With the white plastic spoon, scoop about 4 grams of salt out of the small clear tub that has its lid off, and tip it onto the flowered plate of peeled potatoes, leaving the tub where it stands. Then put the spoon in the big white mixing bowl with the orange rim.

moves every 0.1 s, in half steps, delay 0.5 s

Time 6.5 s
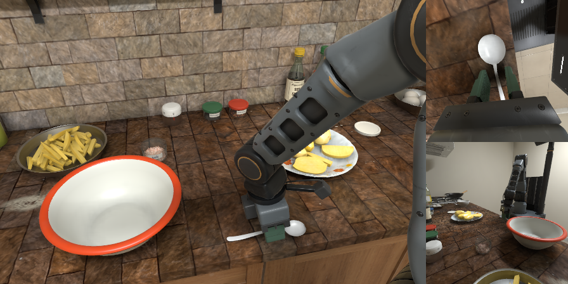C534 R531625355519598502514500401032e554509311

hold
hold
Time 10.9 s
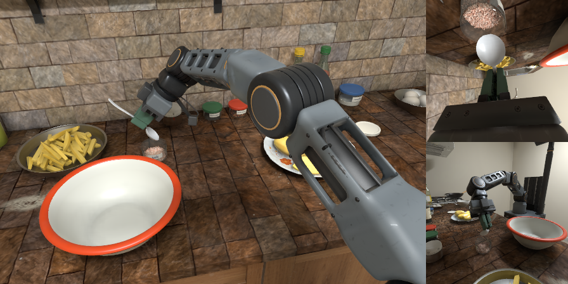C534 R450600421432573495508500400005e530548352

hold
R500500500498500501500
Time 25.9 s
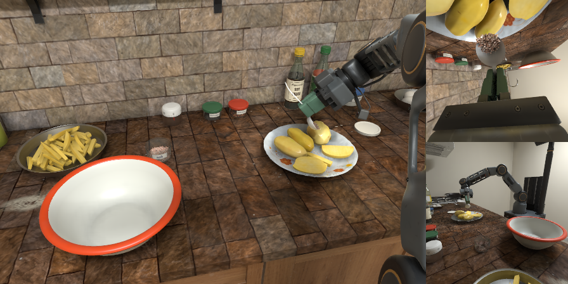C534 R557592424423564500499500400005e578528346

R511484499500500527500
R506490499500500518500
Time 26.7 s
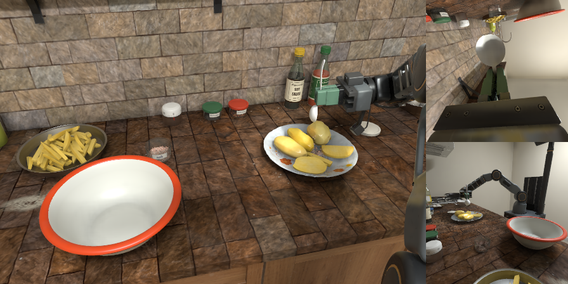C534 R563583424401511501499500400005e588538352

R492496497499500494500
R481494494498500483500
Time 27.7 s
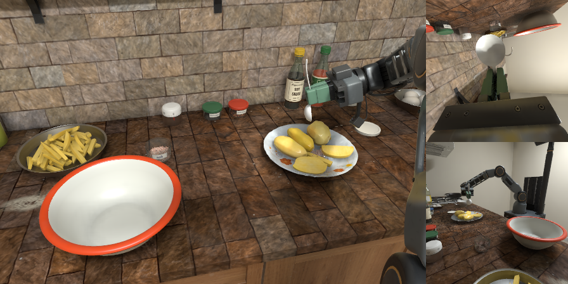C534 R555581421406534501499500400005e583530347

R394508441500500464500
R394510441498500465500
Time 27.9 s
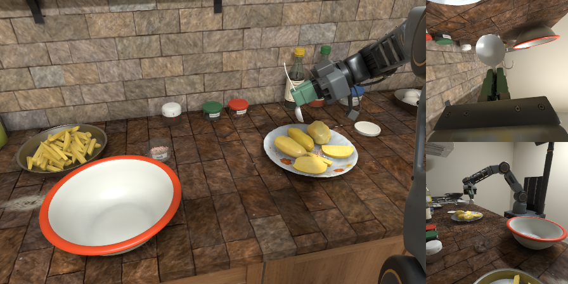C534 R545581416415553500499500400005e576523341

R396512440498500465500
R396512440499500467500
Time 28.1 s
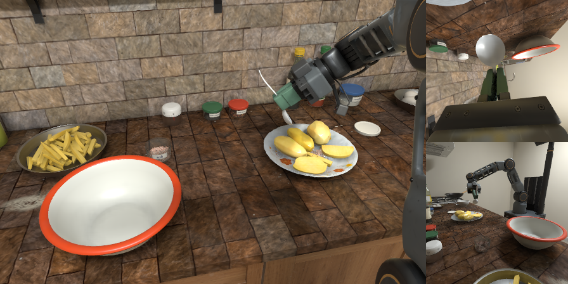C534 R535581411425566501499500400005e570517333

R395512438499500467500
R396512440499500467500
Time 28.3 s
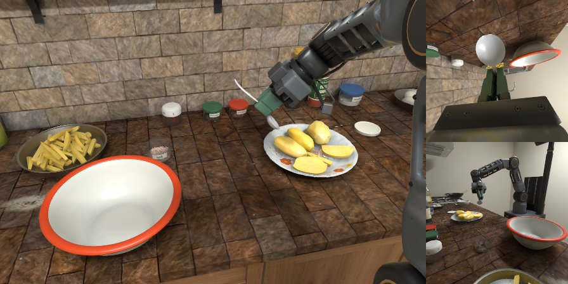C534 R521582403437578500499500400005e563513324

R396514440499500467500
R398516439501500466500
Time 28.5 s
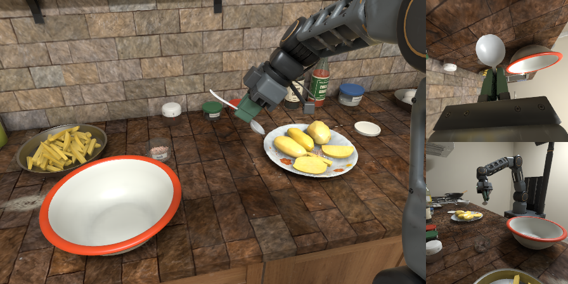C534 R510584397448585500499499400005e559511320

R397518437499500467500
R398520439499502467500
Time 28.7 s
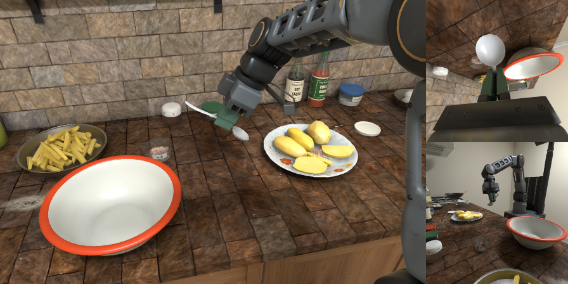C534 R502584392456590500500500400005e557511319

R401524440499502471500
R407530444499500476500
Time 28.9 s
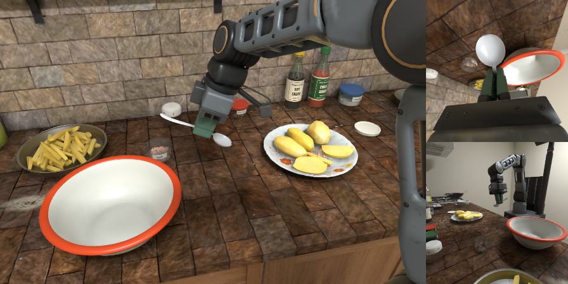C534 R491586386467594500500500400005e553511318

R423532454500500482500
R438532462501500488500
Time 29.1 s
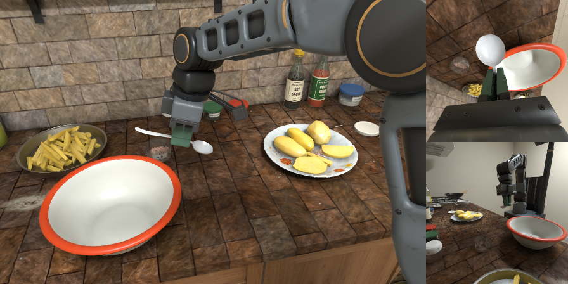C534 R480587379479598500500500400005e547513318

R458524474499500494500
R474518484
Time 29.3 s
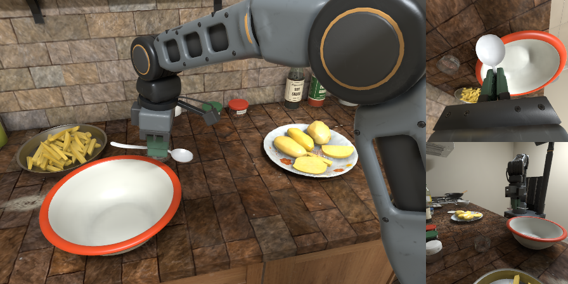C534 R470590372491600500500500400005e539516319

R487510493
hold
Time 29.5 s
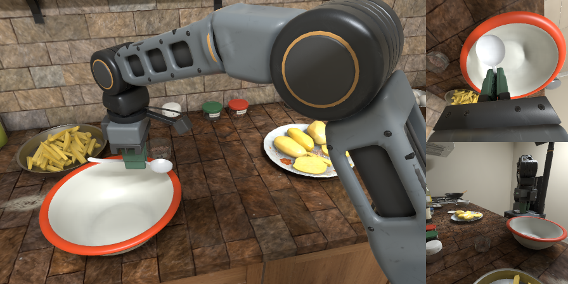C534 R461593367500600500500500400005e531520320

hold
hold
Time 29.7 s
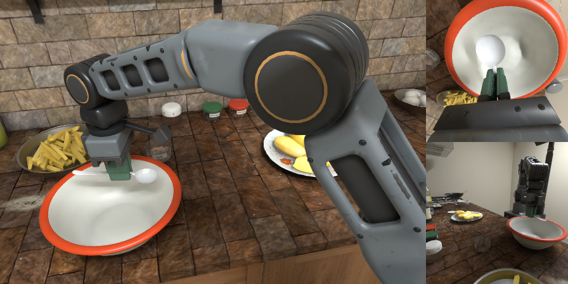C534 R455596363503600500500500400005e525524320

hold
hold
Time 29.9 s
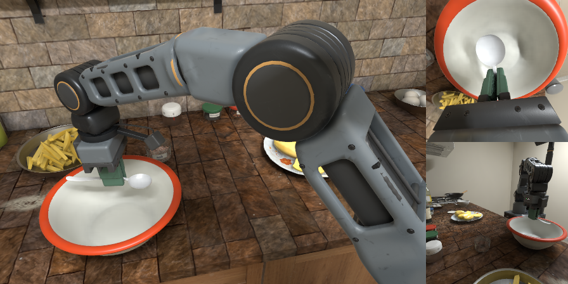C534 R452598361504600500500500400005e522526320

R502510499
R502522499
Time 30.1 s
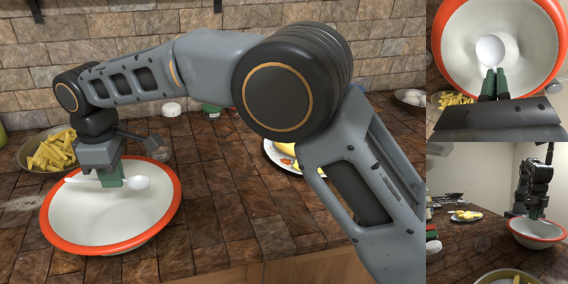C534 R452598361504600500500500400005e522526320

R501542497
R501556497
R503562496
R501558497
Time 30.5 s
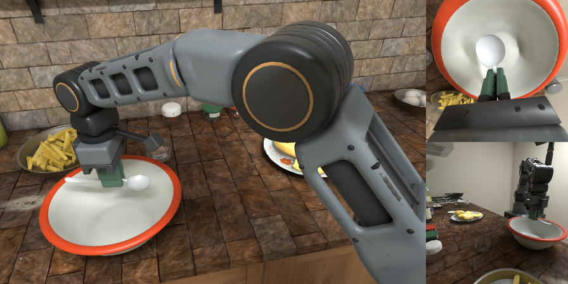C534 R452598361504600500500500400005e522526320

R501554497
R500548500
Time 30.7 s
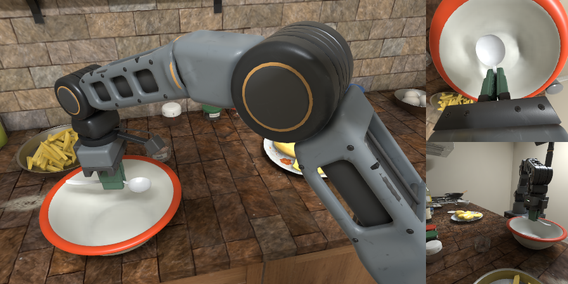C534 R452600361504600500500500400005e521526321

R500538500
R501530502
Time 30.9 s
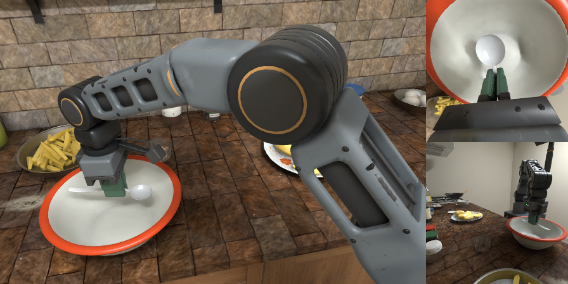C534 R453606361504600499500499400005e520528321

R500520500
R500514500
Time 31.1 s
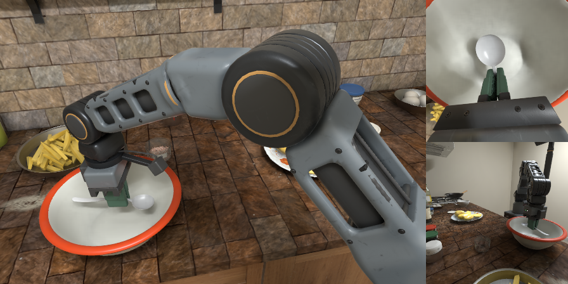C534 R453612360504600499500499400005e519529322

R500506500
hold
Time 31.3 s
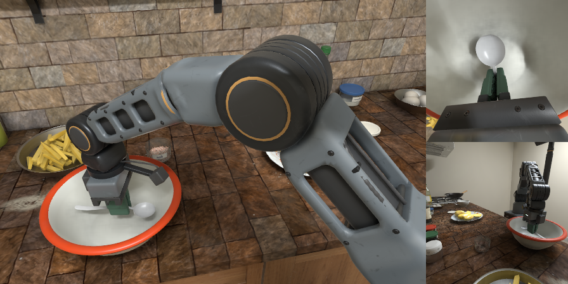C534 R453617360504600500500500400005e518531322

hold
hold
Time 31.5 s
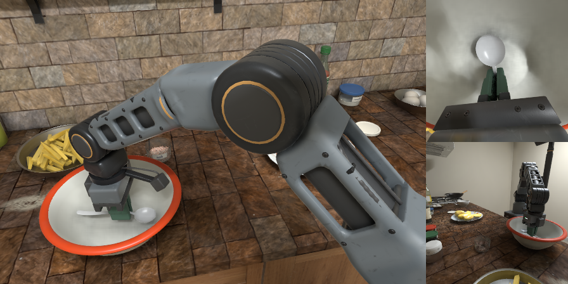C534 R453620360504600500500500400005e517532323

R500500500
R500500500500500500517
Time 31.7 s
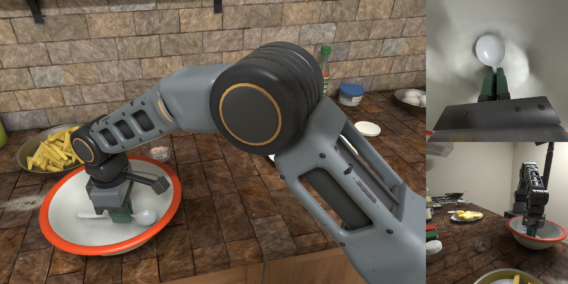C534 R453622360504600500500500400005e516532323

hold
hold
hold
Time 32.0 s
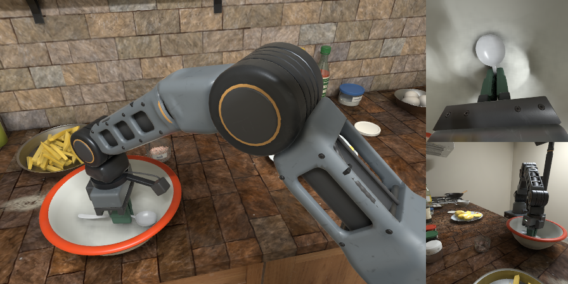C534 R453622360504600500500500400005e516532323

hold
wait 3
R500494500
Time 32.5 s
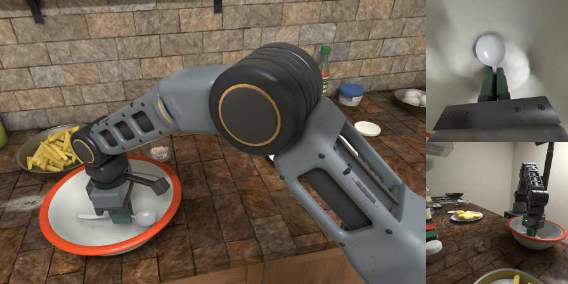C534 R453622360504600500500500400007e516532323

R500482500
R500462500500500500540
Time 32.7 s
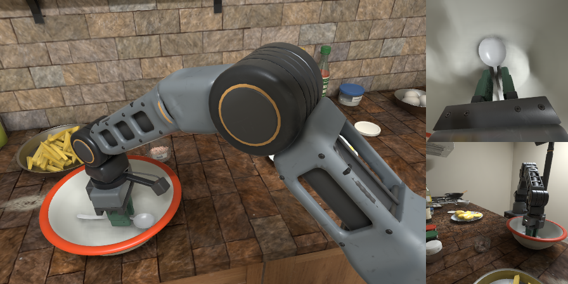C534 R453622360504600500500500400022e516532323

R500440500500500500540
R500420500500500500540
R500402500500500500540
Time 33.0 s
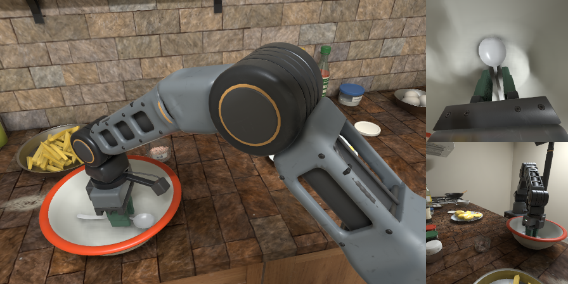C534 R453622360504600500500500400022e516532323

R500396500500500500540
R500404500500500500537
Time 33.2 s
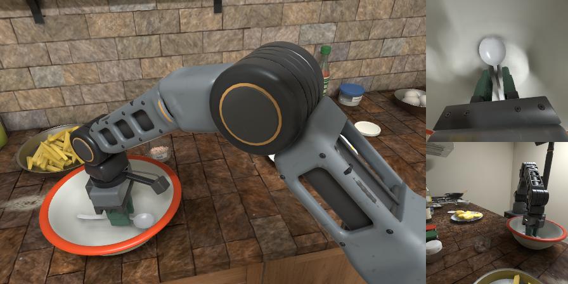C534 R453621360504600500500500400022e517532323

R500424500
R500448500
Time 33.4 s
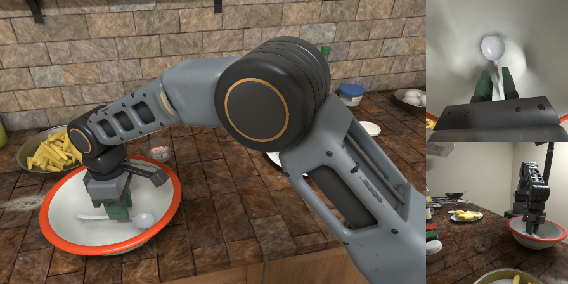C534 R453615360504600500500500400022e518530322

R500470500
hold
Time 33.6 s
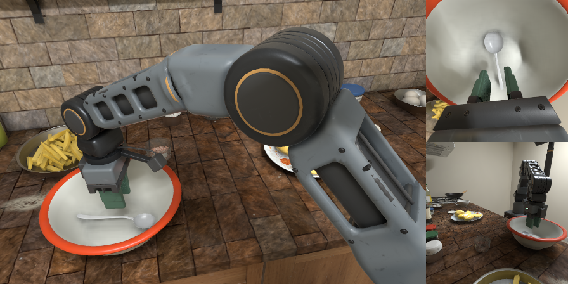C534 R453605361504600500500500400034e521527321

hold
hold
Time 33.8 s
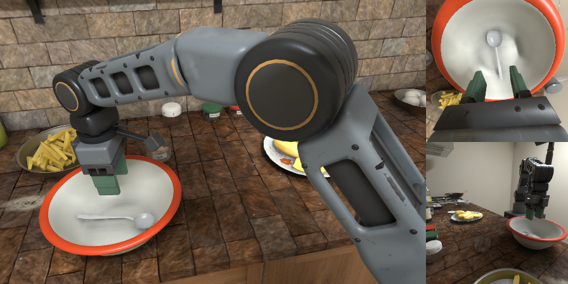C534 R452595360503600500500500400052e523525320

hold
hold
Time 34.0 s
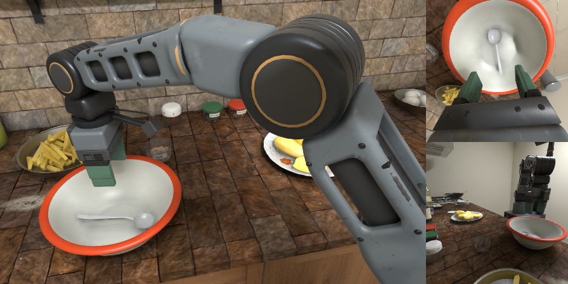C534 R452589360503600500500500400070e524524319

hold
hold
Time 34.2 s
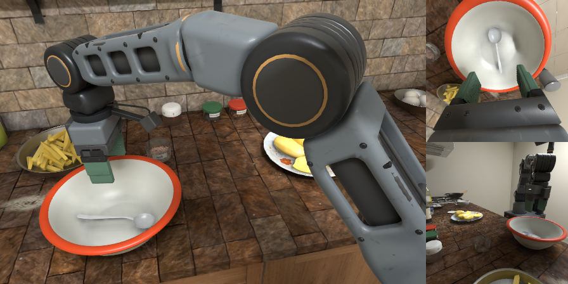C534 R452587360503600500500500400071e524524319

hold
hold
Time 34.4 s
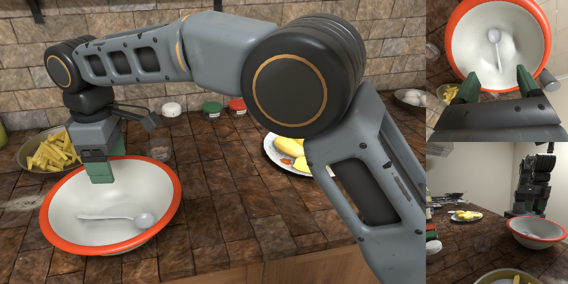C534 R452587360503600500500500400071e524524319

hold
hold
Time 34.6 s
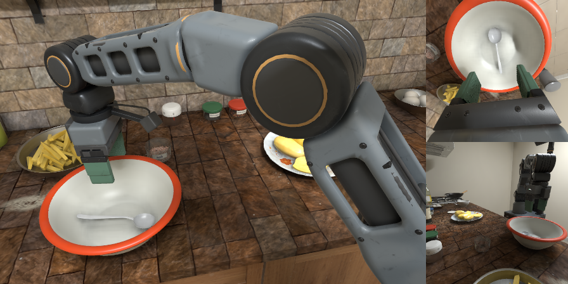C534 R452587360503600500500500400071e524524319

hold
hold
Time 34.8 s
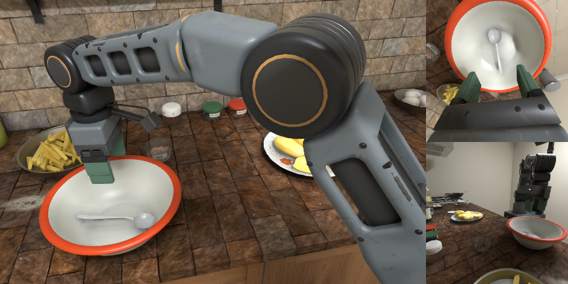C534 R452587360504600500500500400071e524524319

hold
hold
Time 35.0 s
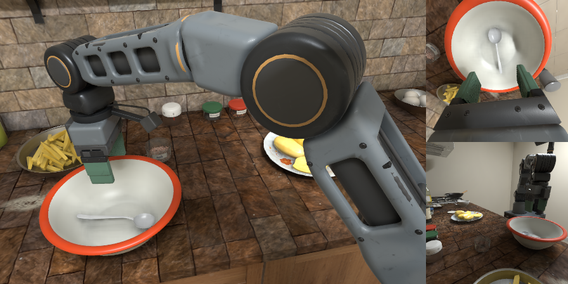C534 R452587360504600500500500400071e524524319

done
